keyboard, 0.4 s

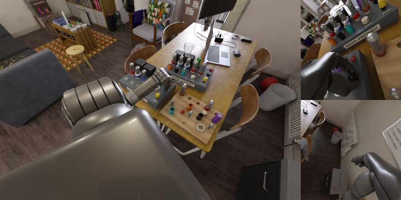R 597 116 33, 0 100 0, 85 0 53, 96, tips 15 -12 123, 21 106 124, 4 106 125, -13 107 122, -28 104 102. L 107 623 539, -1 100 0, -38 -1 -92, 17, tips 17 -30 124, 23 -63 125, 5 -63 125, -10 -42 56, -22 -42 51. Base. Head 58 54. Camera 1451, 0 81 58, 100 0 0

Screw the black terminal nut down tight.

R> a1 L> a1 e37 x17 thumb -1 -8 -5 index 0 5 -2 middle 0 3 -2 ring 0 -1 -1
